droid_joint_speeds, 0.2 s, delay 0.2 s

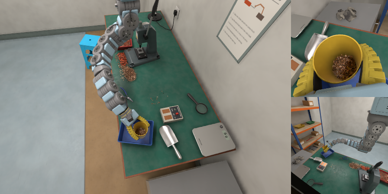R joints -17 2 30 22 -84 17 -45, 678 84 123, 53 62 -58, 76 -65 0, 70. Torso joints 304. Base. Camera 894 75 844, -52 3 -85, 1 100 3

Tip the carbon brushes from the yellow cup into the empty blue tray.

[0.00, 0.00, 0.00, 0.00, 0.00, 0.00, 0.00, 0.30, 0.000, -0.002, -0.001, 0.00]
